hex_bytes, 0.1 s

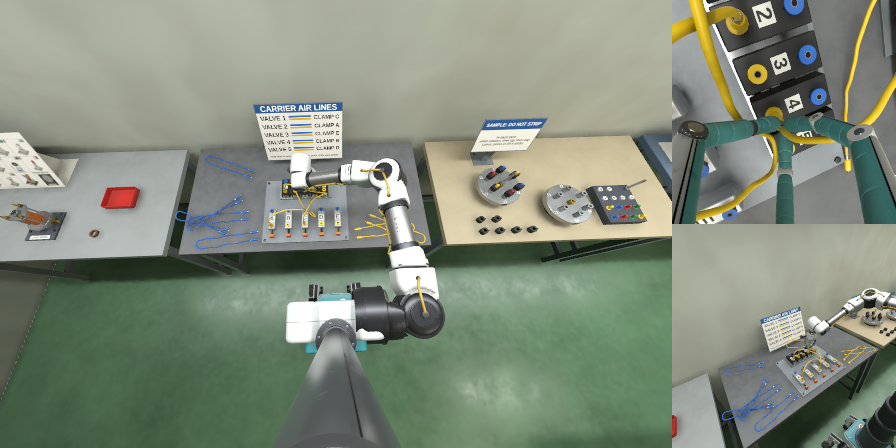R -115 1034 609, 8 97 24, 72 -23 65, 2, tips 0 -11 199, 6 3 199, -4 4 199. Base. Head -2 69. Camera 1141, 0 93 36, 100 0 0

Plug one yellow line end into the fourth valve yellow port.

800800800800800800E49800800800800800800800800800800800800800800
